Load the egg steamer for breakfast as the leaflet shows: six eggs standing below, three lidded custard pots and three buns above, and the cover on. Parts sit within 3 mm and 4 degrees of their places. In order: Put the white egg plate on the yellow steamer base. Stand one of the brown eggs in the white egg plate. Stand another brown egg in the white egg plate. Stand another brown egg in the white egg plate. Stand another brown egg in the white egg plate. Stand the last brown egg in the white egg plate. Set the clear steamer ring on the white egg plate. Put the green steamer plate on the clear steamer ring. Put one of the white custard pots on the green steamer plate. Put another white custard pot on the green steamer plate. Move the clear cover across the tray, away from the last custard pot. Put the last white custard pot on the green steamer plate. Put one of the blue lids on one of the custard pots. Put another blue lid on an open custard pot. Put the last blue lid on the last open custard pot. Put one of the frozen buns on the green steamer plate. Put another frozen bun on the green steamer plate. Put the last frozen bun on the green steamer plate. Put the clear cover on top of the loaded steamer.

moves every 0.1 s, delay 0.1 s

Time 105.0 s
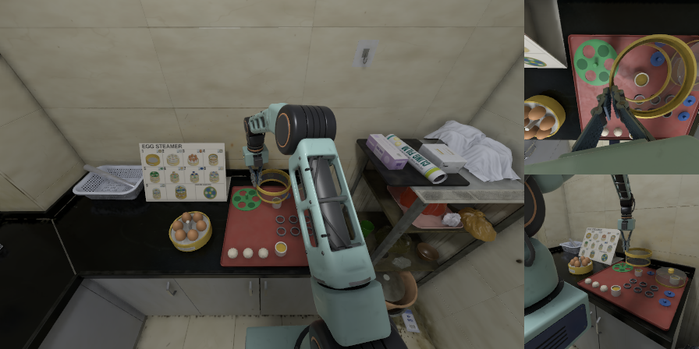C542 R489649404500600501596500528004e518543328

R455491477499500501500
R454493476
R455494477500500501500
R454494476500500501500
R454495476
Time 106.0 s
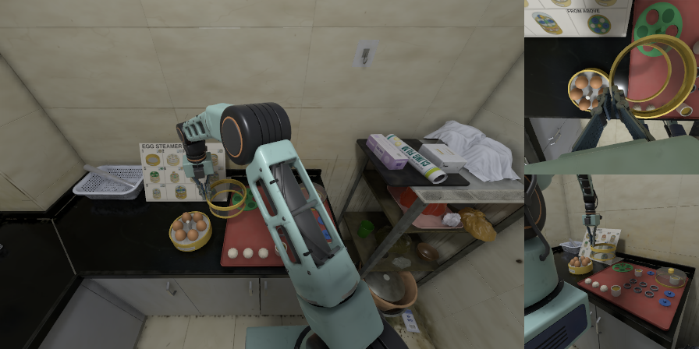C542 R441643379497600500596503527004e497540318

R453498476
R455500476500500501500
R456501477
R462502480500500501500
R468503484500500502500
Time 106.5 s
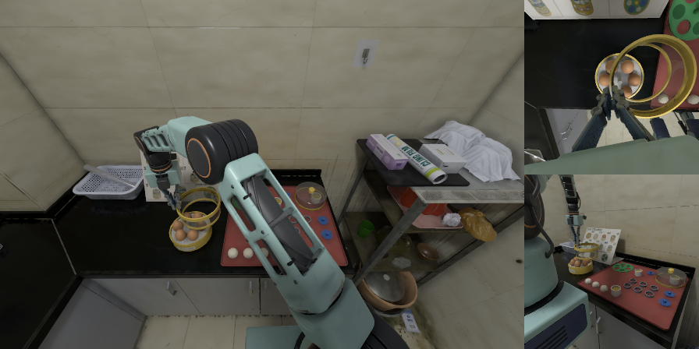C542 R414643365496600499596505527004e481548312

R478504489
R487504493
R494503497
R498501499
hold
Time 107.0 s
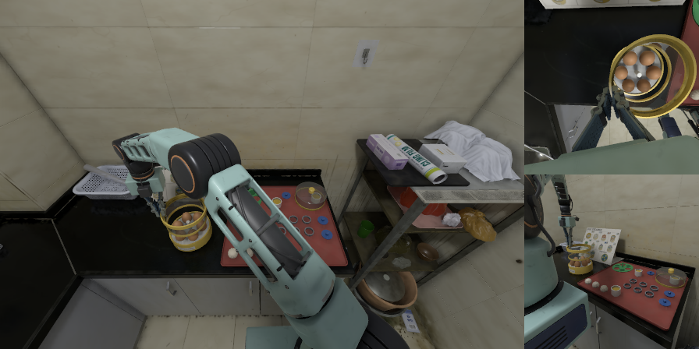C542 R405645361494600499596506527004e478551311

R500500500
R500500500
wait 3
R500503500500500498500
R500508499
R499514499500500498500
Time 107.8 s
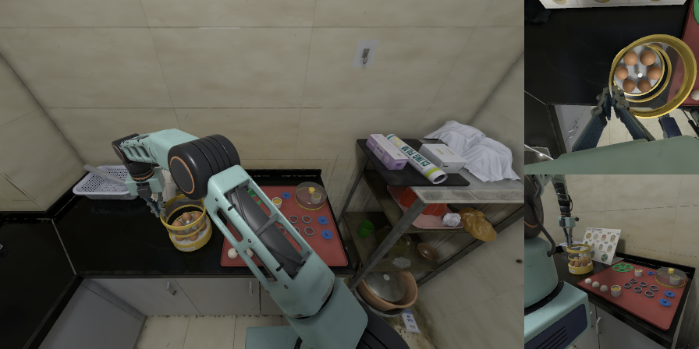C542 R405646361495600499596505527004e476553312

R500515500500500498500
R500512501
R500507501
R500502500
hold
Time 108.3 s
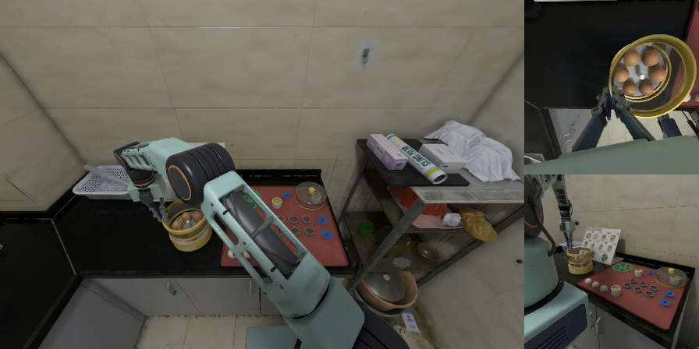C542 R404652361497600499596503527004e475556312

R500500500
hold
R501500500
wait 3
R500504500
R501508500
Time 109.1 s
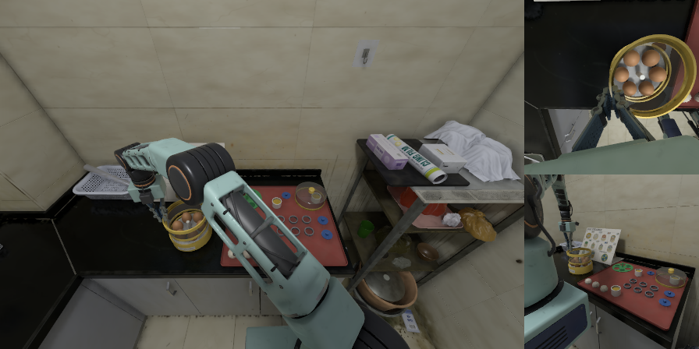C542 R405653361497600499596504527004e475556312

R501510500
R500508500
R500507500
R500506500
R500506499501500498500
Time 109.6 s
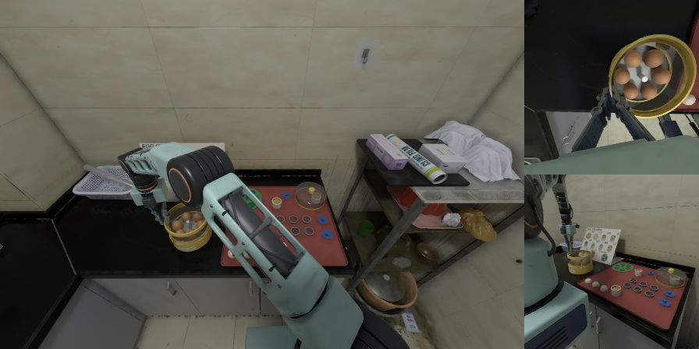C542 R405658361497600499596503527004e474558313

R499505499
R498505499501500498500
R498504499501500498500
hold
hold
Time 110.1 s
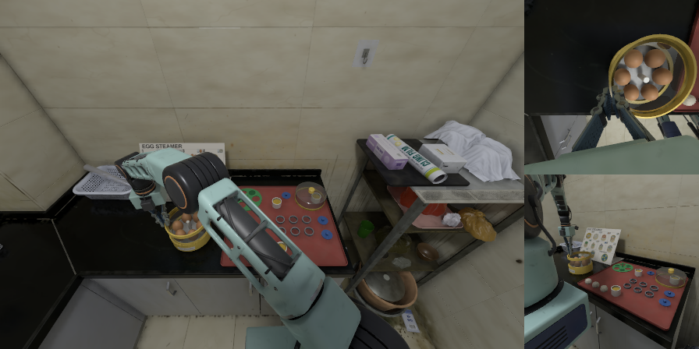C542 R404660360500600500596499527004e472561312

hold
R500501500500501500512
hold
R500501500500500500500
hold
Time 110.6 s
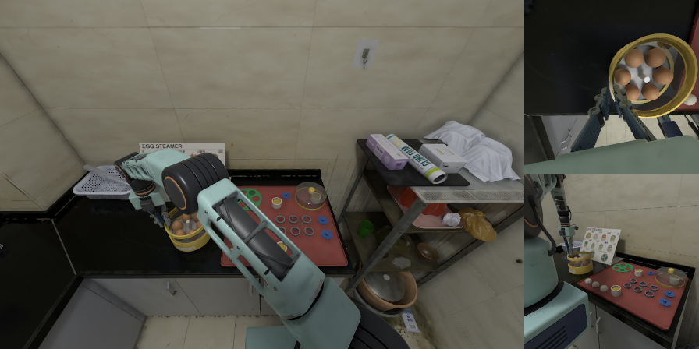C542 R404660360500600500596500526017e471561312

R500500500
R500494500
R500488500
R501480501
R504476503500500500514
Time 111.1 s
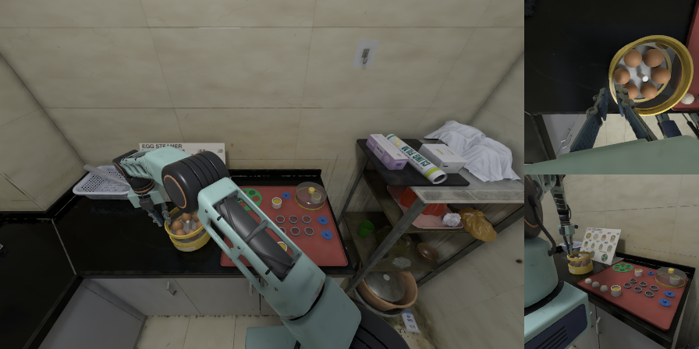C542 R404657360500600500596500527018e472560312

R516479512
R529485522
R538492528
R541498530
R542502532
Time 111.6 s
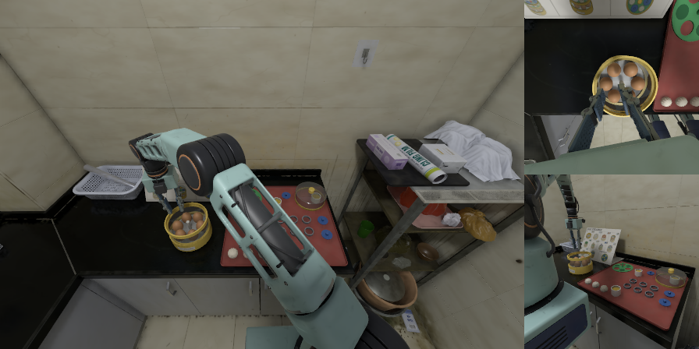C542 R420649372500600500596500527032e482551316

R543504532e525498518
R543507531e524501518
R542508532
R542510531
R542512531
